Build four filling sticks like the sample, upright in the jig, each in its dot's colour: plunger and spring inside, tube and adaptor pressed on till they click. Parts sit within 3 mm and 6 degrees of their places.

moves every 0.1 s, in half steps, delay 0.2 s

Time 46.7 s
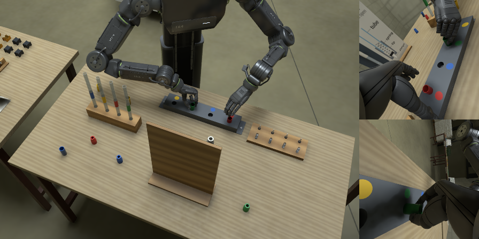C555 R517808487521584449593500537009t513524604i513553605m506538553r491535547l482535543e416765518 L563795476500600500582500558081t513510603i518411604m503410605r489410602l476412586e619765550

R500508502
hold
hold
hold
Rt501507498i501493498r500501500 L515498494500490500500e513488501
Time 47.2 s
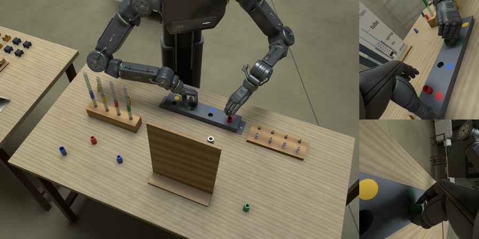C555 R517810487521583449593499537009t513524604i513553605m506538553r491535547l482535543e417765518 L563795476500600500582500558081t513510603i518411604m503410605r489410602l476412586e619765550

R500498502t500501500i500499500r500501500 L532498488500482500500e523476503
R500496502t500499500i500501500r500499500 L556498477500474500500e530472507
Rt500499500i500501500r500499500 L573498471500472500500
Rt500498500i500502500 L585498466500470500500
R498496500t500498500i500503500 L587498466500470500500
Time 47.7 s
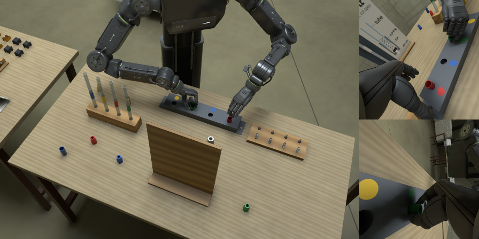C555 R517810487521583449593499537011t513523604i513554605m506538553r491536547l482535543e417765518 L567795474500600500577500564081t513510603i518411604m503410605r489410602l476412586e622762551

R498480500t500493500i500508500m500499503r500500502l500499502 L577498470500474500500
R498460498502502500500t500492500i500510500m500499506r500499503l500498503 L560500476498480498500
R490432490504510499500m500499506l500498505 L538498485
R481412478507520496500m499500505r500499505l500500503
R467396462507526494500m499500504l500500503 L506498499
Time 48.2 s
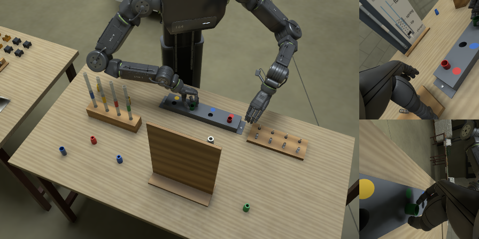C555 R517807487521583449593499537020t513517604i513561605m506537556r491534549l482534545e416764517 L583795467499600501563500577081t513510603i518411604m503410605r489410602l476412586e626758552

R458388450509530494500
R450386442509530494500m500500502r500500502 L498498502500500500500
R446386436509530496500l501500501 L498498502
R444388435509530494500
R442388433509530494500
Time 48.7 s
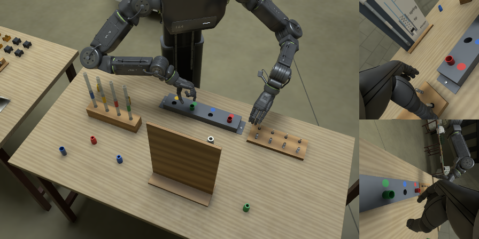C555 R512790481516586451597495523025t513513604i513566605m505536562r491533554l481533549e411757514 L586795466500600500562500579081t513510603i518411604m503410605r489410602l476412586e626758553

R440390434509532494500
R435392433509532494500
R430394436509532494500
R422398438511530493500
R411404444509530494500
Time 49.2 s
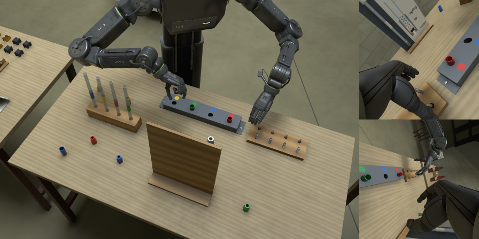C555 R500767467509588454600491501025t513513604i513566605m505536562r492533555l482533550e404743509 L585795466500600500562500579081t513510603i518411604m503410605r489410602l476412586e627758553

R402410451509530494500
R394418459509530494500
R386428467509530496500
R379438474509530496500
R373446482509530496500 L500500502
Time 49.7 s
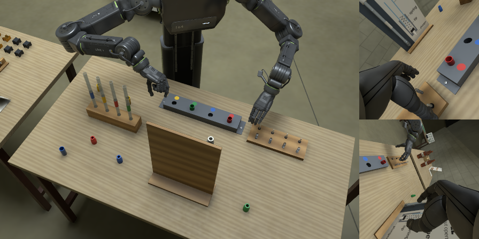C555 R481746454503591460596487477025t513513604i513566605m505536562r492533555l482533550e395725513 L585795466500600500562500579081t513510603i518411604m503410605r489410602l476412586e627758553

R368454489509530494500
R363460494509532494500
R358470500509532494500
R358482506509532494500
R358494508509532496500
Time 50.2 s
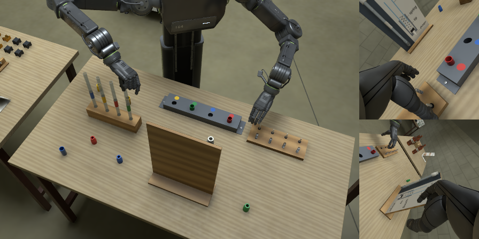C555 R455735450499594466589485457025t513513604i513566605m505536562r492533555l482533550e390691533 L585795466500600500562500579081t513510603i518411604m503410605r489410602l476412586e626758553

R359504510511530495500
R362516507511530495500
R365530502511530495500
R370546497511530495500
R377562491511530495500
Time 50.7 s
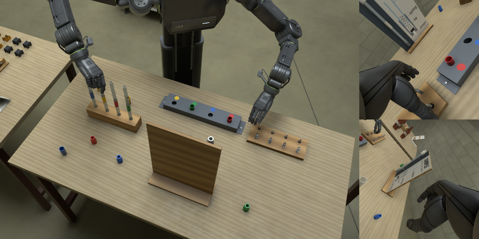C555 R428733451497596472578485439025t513513604i513566605m505536562r492533555l482533550e391687547 L585795466500600500562500579081t513510603i518411604m503410605r489410602l476412586e626758552

R388578485512530497500
R399592480512530497500
R414606475512530497500
R428616471511530495500
R441624468511530495500
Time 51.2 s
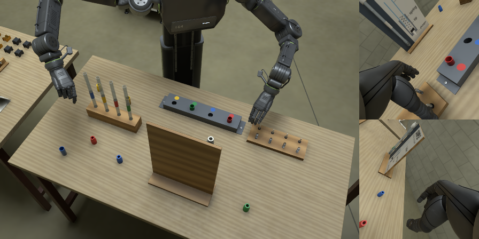C555 R402744449496598479562486423025t513513604i513566605m505536562r492533555l482533550e390691546 L585795466500600500562500579081t513510603i518411604m503410605r489410602l476412586e626758552

R449630467511530495500
R457632465511530495500
R461634466509530496500
R466634467510530498500
R468634468510530498500
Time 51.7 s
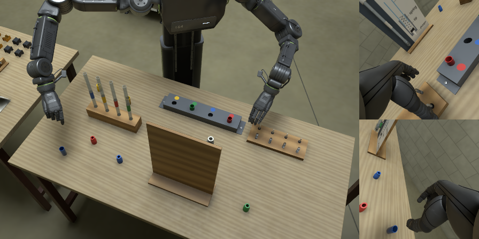C555 R386770442497599489542491409025t513513604i513566605m505536562r492533555l482533550e388701535 L585795466500600500562500579081t513510603i518411604m503410605r489410602l476412586e626758552

R470630470511530495500
R476622475511528495500
R486602483509524496500
R493580489508520498500
R501552496
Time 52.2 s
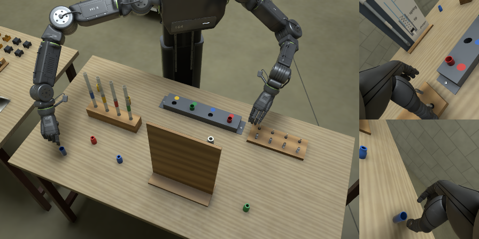C555 R379794436499600496523496403025t513513604i513566605m505536562r492533555l482533550e391717521 L585795466500600500562500579081t513510603i518411604m503410605r489410602l476412586e626758553

hold
hold
hold
hold
hold
